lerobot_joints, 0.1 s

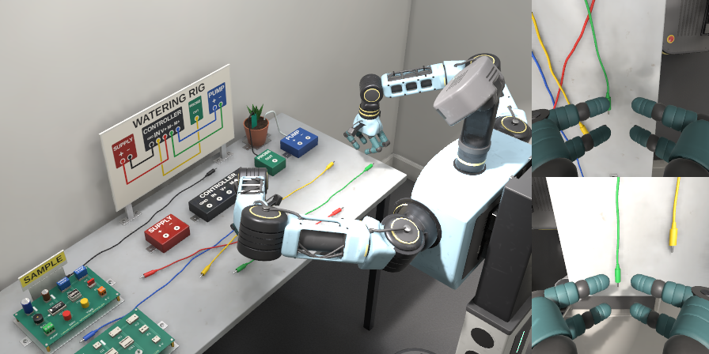R joints 99 54 -111 95 94 -76 39, 500 -285 81, 0 1 -100, 100 0 0, 20, tips 19 -18 109, 19 18 109, -19 18 109, -19 -18 109. L joints 111 51 -125 104 99 -69 43, 469 235 83, 0 0 -100, -100 8 0, 21, tips 19 19 109, 19 -18 109, -19 -18 109, -19 18 109. Torso joints 627. Base. Camera -410 1108 1340, 53 -56 -64, -73 -68 -2
{"right_j1.pos": 99.0, "right_j2.pos": 54.5, "right_j3.pos": -110.7, "right_j4.pos": 94.7, "right_j5.pos": 94.2, "right_j6.pos": -76.2, "right_j7.pos": 38.7, "right_grip.pos": 18, "right_thumb_x.pos": 18.6, "right_thumb_y.pos": -18.3, "right_thumb_z.pos": 109.3, "right_index_x.pos": 18.6, "right_index_y.pos": 18.3, "right_index_z.pos": 108.8, "right_middle_x.pos": -18.6, "right_middle_y.pos": 18.3, "right_middle_z.pos": 108.8, "right_ring_x.pos": -18.6, "right_ring_y.pos": -18.2, "right_ring_z.pos": 108.8, "left_j1.pos": 111.0, "left_j2.pos": 50.5, "left_j3.pos": -125.4, "left_j4.pos": 104.2, "left_j5.pos": 98.9, "left_j6.pos": -68.6, "left_j7.pos": 43.2, "left_grip.pos": 19, "left_thumb_x.pos": 18.6, "left_thumb_y.pos": 18.7, "left_thumb_z.pos": 109.1, "left_index_x.pos": 18.6, "left_index_y.pos": -18.4, "left_index_z.pos": 109.2, "left_middle_x.pos": -18.6, "left_middle_y.pos": -18.4, "left_middle_z.pos": 109.2, "left_ring_x.pos": -18.6, "left_ring_y.pos": 18.3, "left_ring_z.pos": 109.2, "t1.pos": 626.5, "forward.pos": 0.0, "left.pos": 0.0, "turn_left.pos": 0.0}

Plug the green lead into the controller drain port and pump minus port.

{"right_j1.pos": 99.1, "right_j2.pos": 54.5, "right_j3.pos": -110.7, "right_j4.pos": 94.8, "right_j5.pos": 94.2, "right_j6.pos": -76.2, "right_j7.pos": 38.7, "right_grip.pos": 19, "right_thumb_x.pos": 18.6, "right_thumb_y.pos": -18.7, "right_thumb_z.pos": 109.0, "right_index_x.pos": 18.6, "right_index_y.pos": 18.5, "right_index_z.pos": 109.0, "right_middle_x.pos": -18.6, "right_middle_y.pos": 18.5, "right_middle_z.pos": 108.9, "right_ring_x.pos": -18.6, "right_ring_y.pos": -18.5, "right_ring_z.pos": 109.0, "left_j1.pos": 111.0, "left_j2.pos": 50.5, "left_j3.pos": -125.4, "left_j4.pos": 104.2, "left_j5.pos": 98.9, "left_j6.pos": -68.6, "left_j7.pos": 43.3, "left_grip.pos": 19, "left_thumb_x.pos": 18.6, "left_thumb_y.pos": 18.9, "left_thumb_z.pos": 109.2, "left_index_x.pos": 18.6, "left_index_y.pos": -18.7, "left_index_z.pos": 109.4, "left_middle_x.pos": -18.6, "left_middle_y.pos": -18.6, "left_middle_z.pos": 109.4, "left_ring_x.pos": -18.6, "left_ring_y.pos": 18.6, "left_ring_z.pos": 109.4, "t1.pos": 626.6, "forward.pos": 0.1, "left.pos": 0.5, "turn_left.pos": 0.0}
